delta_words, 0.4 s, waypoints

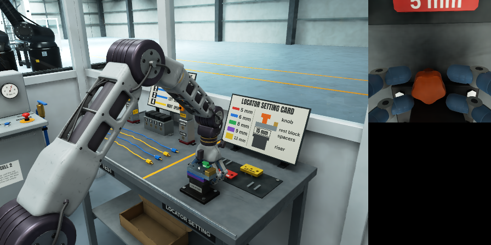R 72 564 915, -2 100 -3, 70 -1 -71, 36, tips 18 -26 131, 18 26 131, -18 26 131, -18 -26 131. Base. Camera 588, -1 34 94, 100 3 0

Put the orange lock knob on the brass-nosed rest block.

R down 4 tipaway 0 close 3t500503500i500498500m500498500r500502500 B500500500
